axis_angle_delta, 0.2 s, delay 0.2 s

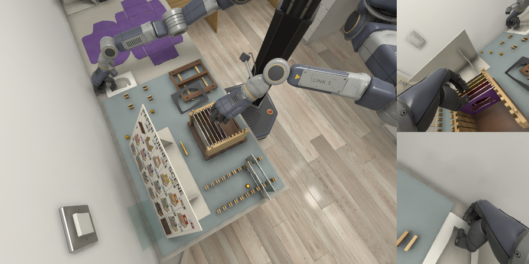R 529 -669 2, 5 7 -100, 82 -58 0, 12, tips 17 26 107, 18 64 108, 6 43 74, -10 40 66, -21 39 60. L 482 -83 202, 13 -10 -99, -79 59 -17, 11, tips 15 -34 124, 24 -60 125, 6 -60 125, -10 -40 66, -21 -39 59. Base. Camera 760 -16 813, -29 -16 -94, -47 88 -1

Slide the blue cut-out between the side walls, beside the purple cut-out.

right position: 0.0 0.0 0.0; gripper: 0.0; thumb: 0.0 0.5 -0.2; index: 0.1 -0.4 -0.2; middle: 0.0 0.0 -0.5; ring: 0.0 0.0 -0.4; little: 0.1 0.1 -0.5
left position: 0.0 0.0 0.0; gripper: 1.1; thumb: 0.0 0.0 0.0; middle: -0.1 0.0 0.0; ring: 0.0 0.0 -0.1; little: 0.1 0.0 -0.1
base: 0.0 0.0 0.0
